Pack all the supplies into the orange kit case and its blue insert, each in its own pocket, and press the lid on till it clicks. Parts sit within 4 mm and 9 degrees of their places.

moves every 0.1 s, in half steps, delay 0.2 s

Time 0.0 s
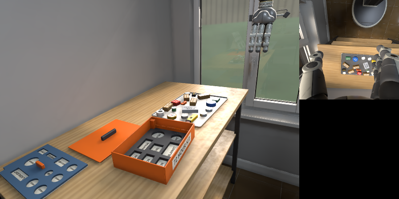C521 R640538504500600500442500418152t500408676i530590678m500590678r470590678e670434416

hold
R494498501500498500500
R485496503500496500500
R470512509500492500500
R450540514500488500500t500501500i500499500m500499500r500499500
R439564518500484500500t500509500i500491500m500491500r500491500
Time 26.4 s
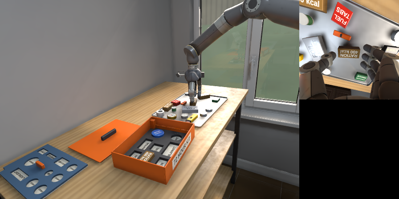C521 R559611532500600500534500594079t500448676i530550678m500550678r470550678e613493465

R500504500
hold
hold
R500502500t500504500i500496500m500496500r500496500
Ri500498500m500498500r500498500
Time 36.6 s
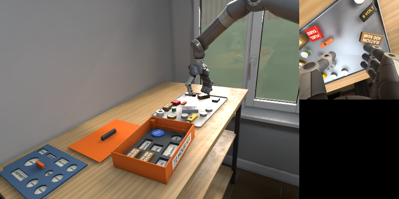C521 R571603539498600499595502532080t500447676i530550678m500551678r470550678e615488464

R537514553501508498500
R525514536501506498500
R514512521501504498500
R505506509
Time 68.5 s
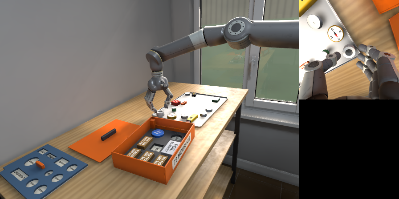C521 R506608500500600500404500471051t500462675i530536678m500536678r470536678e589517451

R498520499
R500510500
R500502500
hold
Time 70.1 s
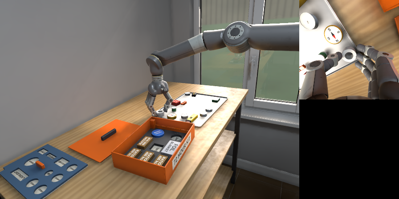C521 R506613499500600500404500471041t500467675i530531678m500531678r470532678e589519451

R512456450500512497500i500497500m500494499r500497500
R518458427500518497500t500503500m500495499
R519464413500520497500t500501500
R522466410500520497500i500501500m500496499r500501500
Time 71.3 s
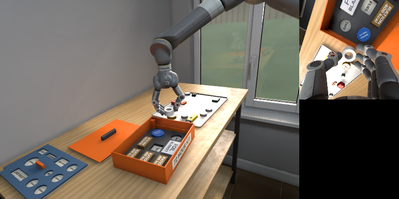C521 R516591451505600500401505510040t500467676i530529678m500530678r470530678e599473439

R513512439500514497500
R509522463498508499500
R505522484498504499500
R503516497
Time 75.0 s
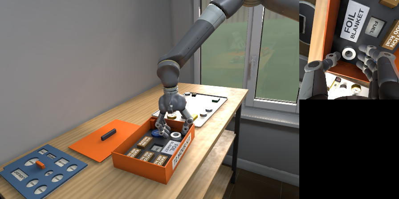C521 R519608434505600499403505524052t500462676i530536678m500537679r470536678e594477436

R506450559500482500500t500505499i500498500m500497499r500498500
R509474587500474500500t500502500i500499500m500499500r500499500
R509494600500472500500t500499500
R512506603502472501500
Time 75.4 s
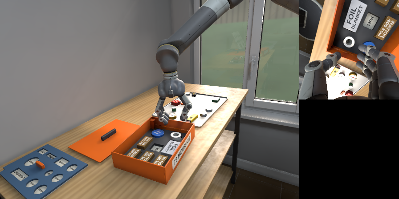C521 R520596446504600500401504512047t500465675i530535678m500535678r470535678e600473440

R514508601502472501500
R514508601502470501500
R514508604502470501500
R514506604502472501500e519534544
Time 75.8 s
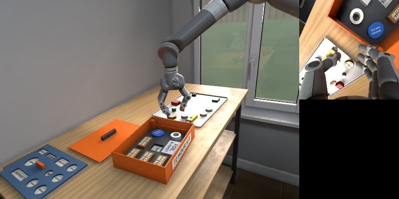C521 R523597469503600501401503489049t500463676i530535678m500535678r470535678e604478449

R512506603502472501500
R512508603500470503500
R511508601502470504500
R512506603503472503500
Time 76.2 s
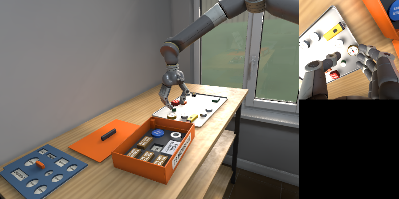C521 R527599492502600502406502467049t500463676i530535678m500535678r470535678e608486458

R512506603502472501500
R512510600500472503500
R512514600500472503500
R513518593502474501500
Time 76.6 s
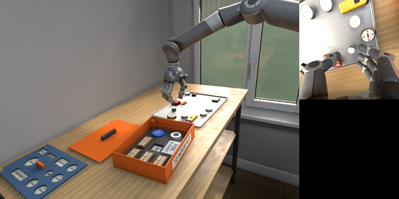C521 R530601515500600502415501447049t500463676i530535678m500535678r470535678e609498464

R508522579503476503500
R505524558503482503500
R504524534502490501500
R502520517
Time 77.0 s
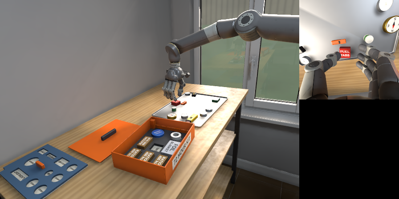C521 R532605532498600502426500433049t500463676i530535678m500535678r470535678e605515466

R499510507
hold
hold
hold
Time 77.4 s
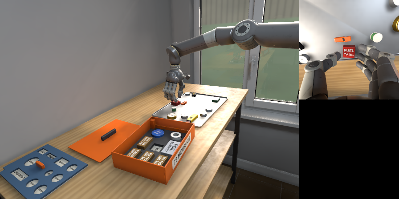C521 R532608534498600502427500431049t500463676i530535678m500535678r470535678e604520466

hold
R500512500
R500524500
R500528500
R500522500
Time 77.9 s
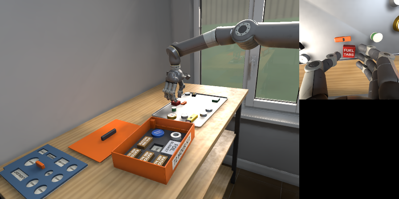C521 R533610534498600502427500431049t500463676i530535678m500535678r470535678e604522465

R500512500
hold
hold
hold
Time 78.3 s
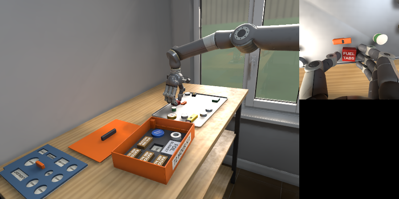C521 R533614534498600502427500431049t500463676i530535678m500535678r470535678e603524465

R500502500t500504500i500495500m500495500r500495500
R500504500
Rt500504500i500495500m500495500
Rt500502500i500499500m500499500r500499500
Rt500506499i500498500m500497499r500498500
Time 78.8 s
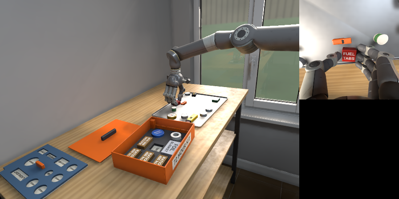C521 R532614534498600502427500431043t500466676i530531678m500532678r470531678e603524465

R500498497t500510497i500496499m500494498r500496499
R499486494
R498470490t500508498i500496499m500492498r500496499
R491456470500498500500t500506499i500498500m500492499
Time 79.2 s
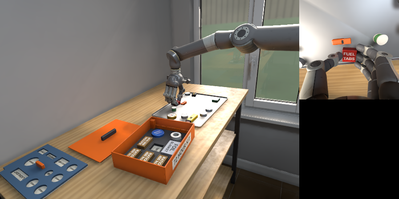C521 R532613534498600502427500431040t500469675i530527677m500532678r470529678e604522466

R485452442497496500500t500505499i500499500e523420503
R479456421497494500500i500501501m500493499r500497500e524420499
R476466409497492500500t500504499i500501500m500495499r500498500
R474476405496492502500t500503500i500501500m500496499r500499500
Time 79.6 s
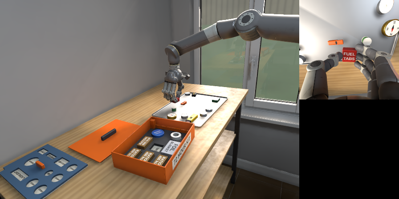C521 R529604522497600502429499429040t500468675i530526677m500531678r470529678e608506466

R473482403496492502500i500501500
R474484402496492502500t500502500i500502500
R474486402496492502500
R473486403496492502500m500497499r500500499
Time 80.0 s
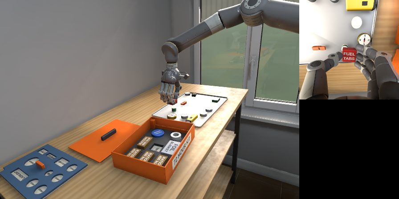C521 R523599501496600499434497425040t500468676i530527677m500531678r470529678e609493462

R473486403494492501500m500496499
R474486402496494499500e489478478
R474486402497494500500r500499500
R474486402496492502500t500504499
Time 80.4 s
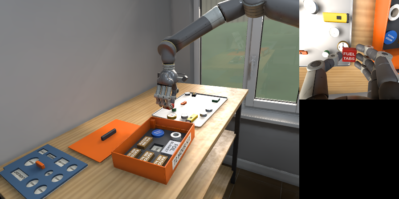C521 R516596479495600497438495422041t500467676i530528677m500531678r470529677e607487457

R473486403496492502500i500499500m500495499
R474488402494492501500
R473486403496492502500
R474488402497492500500
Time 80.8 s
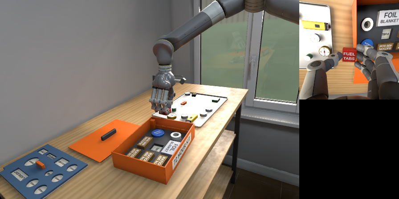C521 R510593457494600494443492418040t500468676i530528677m500531678r470529677e603482451

R474488402497492500500e477496471
R473490403496492502500e476500473
R473494409496492502500t500503499e474502471
R477502417497492500500e473508473
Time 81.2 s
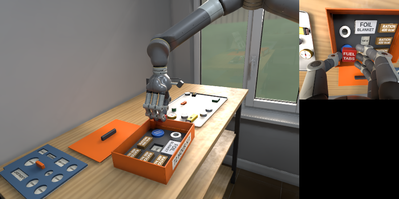C521 R504591435494599491448490415040t500468676i530528677m500531678r470529677e597481444

R481510431497494500500
R488516454
R493518477
R498512490
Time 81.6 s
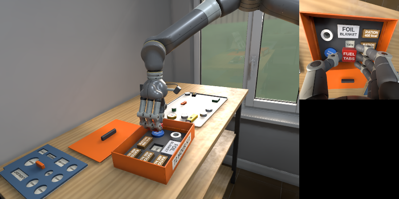C521 R499593420494599490452488413040t500467676i530528677m500531678r470529677e592483439

Rt500504499
R502500501
hold
hold
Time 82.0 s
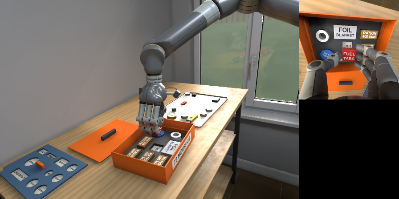C521 R499595419494599489452488413040t500468676i530528677m500531678r470529677e591484438

hold
hold
R500510500500498500500
R500524500
R498540499
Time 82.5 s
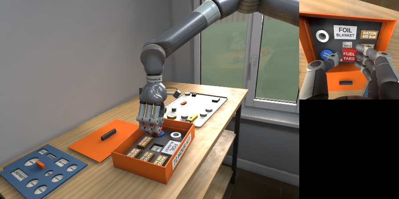C521 R499595419494599489452488413040t500468676i530528677m500531678r470529677e591484439

R500552500
R501550498
R501540498
R500528500
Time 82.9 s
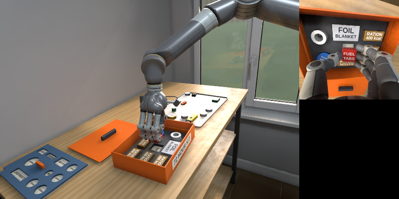C521 R499606418495599489453488413040t500468676i530528677m500531678r470529677e588490439

R500520500
R500514500
R500510500
R500506500
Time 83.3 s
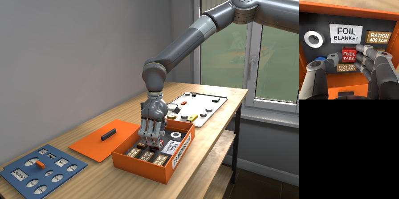C521 R499611418494599489453488413040t500468676i530528677m500531678r470529677e587493439

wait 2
Rt500502499m500497499
Rt500501500m500499500r500499500
Rt500498500i500502500m500502500r500502500
Rt500497500i500503500m500503500r500503500
Rt500496500i500505500m500504500r500505500
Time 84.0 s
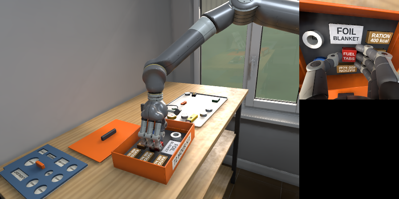C521 R499612418494599489453488413041t500467676i530527677m500532678r470529677e587493439

hold
hold
Ri500503500
R502494504r500501500
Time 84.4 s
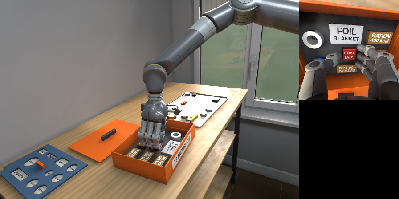C521 R498612418494599489453488413049t500463676i530532677m500536678r470534678e587493439

R505480507500502500500
R514464521500504500500
R526452541501506498500i500501500
R539450560501510498500t500508501i500493501m500491500r500492501e546458529
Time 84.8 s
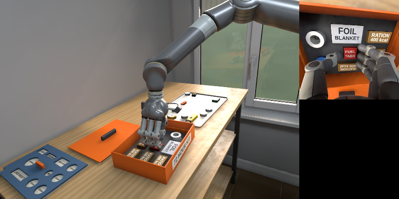C521 R500608421494599490451488413049t500463676i530534677m500536678r470535678e589490440

R549456573501514498500t500512501i500489501m500487500r500489501e554458536
R554464582501516498500t500511500i500489500m500488499r500489500e555460531
R554468582501516498500t500504498i500498499m500497499r500498499e554464528
R556472584503516497500t500510496i500495498m500494498r500494498e551470526
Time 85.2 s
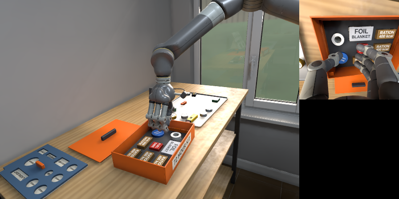C521 R510598436493599492443489419029t500472676i530525678m500525678r470525678e600480447

R555474585503518497500t500503499i500499500m500499500r500499500
R556476586503518497500t500506499i500497500m500497500r500496500
R556476584501516496500t500509498i500495499m500496499r500495499
R555476585501516496500m500495499
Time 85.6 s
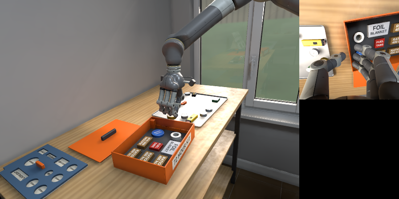C521 R523592455494600494432491427020t500478674i530523677m500522677r470522678e612473452

R556478586503518497500t500495502i500501501m500502501r500502501
R556478586503516497500
R556476584503516497500m500503501e542490518
R555476585503518497500
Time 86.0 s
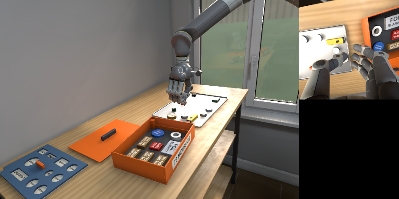C521 R536587474495600496423494436018t500479675i530521678m500521678r470521678e622469455

R555476585501518498500
R555476585501516498500
R557476585501516496500
R556476586501516496500
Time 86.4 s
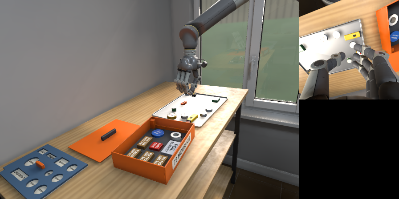C521 R549581493496600498416495447022t500476676i530522678m500522678r470522678e631467458

R555476585503516497500
R556478584503518497500
R553480581503518497500e522512518
R548486575503514497500e518516519
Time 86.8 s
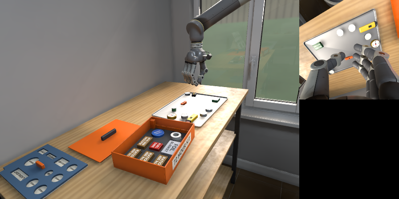C521 R561576512498600499409498458022t500476676i530522678m500522678r470522678e637467460

R541492564500512497500e509514515
R528496545501510498500e504512511
R517504527e502508507
R510506513501502498500e499506504
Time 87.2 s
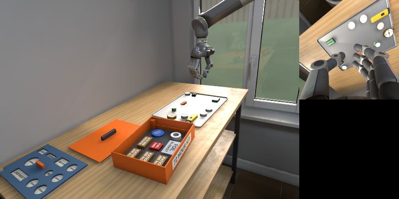C521 R571574526499600500406499467022t500476676i530522678m500522678r470522678e640470464

R503502505
hold
hold
B500500502
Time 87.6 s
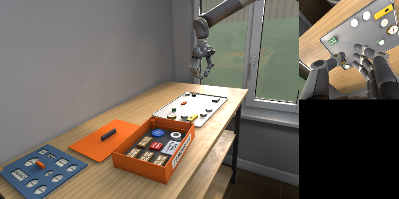C521 R572574528500600500405500468022t500476676i530522678m500522678r470522678e640471465

B500500507
B500500514
B500500521
R497500497 B500500529
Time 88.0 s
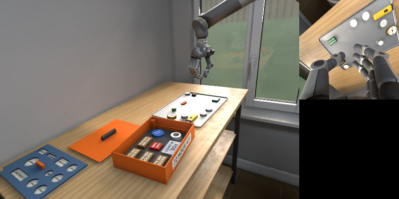C521 R569574526500600500406500466022t500476676i530522678m500522678r470522678e638471464

B500500536
B500500542
B500500548
B500500553
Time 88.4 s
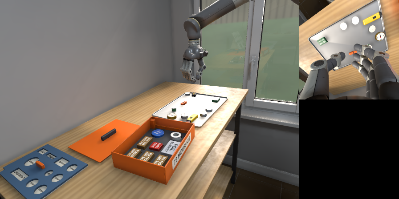C521 R554574513500600500410500456022t500476676i530522678m500522678r470522678e629471459

B500500559
R500500497 B500500564
B500500568
R498498499 B500500572
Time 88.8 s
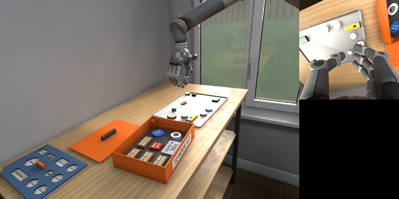C521 R531575489500600500419500441022t500476676i530522678m500522678r470522678e615471450

B500500575
B500500578
R501500498 B500500580
B500500581
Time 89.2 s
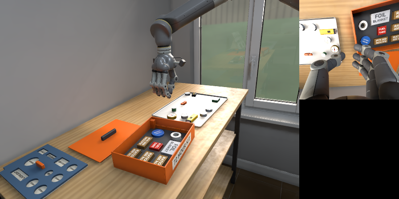C521 R510574453500600500435500424022t500476676i530522678m500522678r470522678e601471434

B500500582
B500500582
B500500581
B500500580
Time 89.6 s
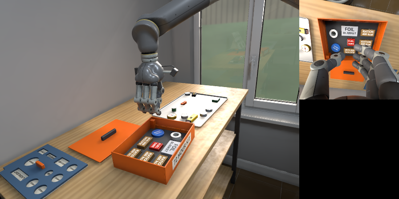C521 R497574409500600500457500410022t500476676i530522678m500522678r470522678e589471414

B500500577
B500500575
B500500572
B500500568
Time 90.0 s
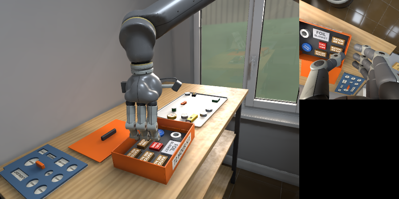C521 R495574365500600500480500402022t500476676i530522678m500522678r470522678e583471392

B500500564
B500500559
R499500502 B500500553
B500500547
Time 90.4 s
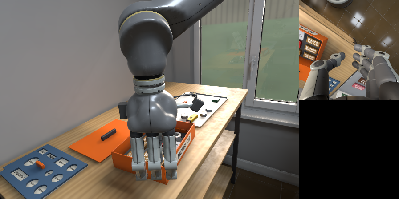C521 R501574329500600500500500400022t500476676i530522678m500522678r470522678e583471373

B500500541
R500500503 B500500535
B500500528
B500500521
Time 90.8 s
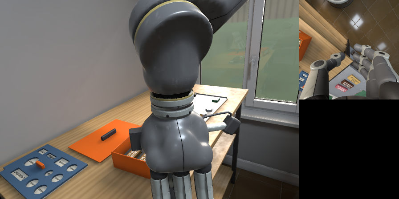C521 R509574307500600500513500401022t500476676i530522678m500522678r470522678e584471362

B500500513
R499500502 B500500506
B503500500
B509500493
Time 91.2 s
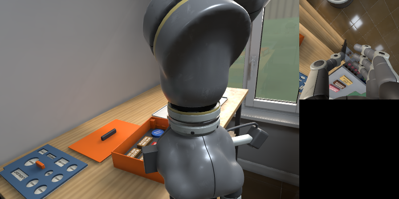C521 R513574300500600500517500402022t500476676i530522678m500522678r470522678e585471358

B518500486
B526500480
B534499474
R499500502 B541499468
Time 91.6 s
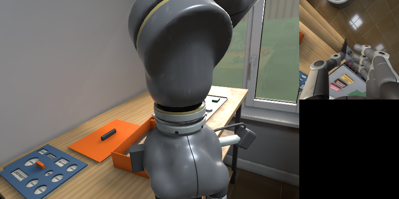C521 R505574301500600500514500401022t500476676i530522678m500522678r470522678e579471356

B548498466
B554498461
R497502500 B559498458
B562497455
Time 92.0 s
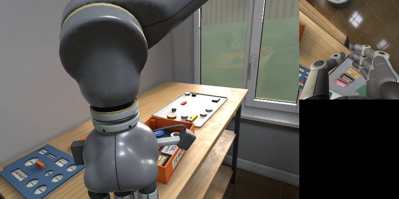C521 R482574306500600500503500400022t500476676i530522678m500522678r470522678e562471352

R499500502 B565497452
B567497452
B568497451
B568497451
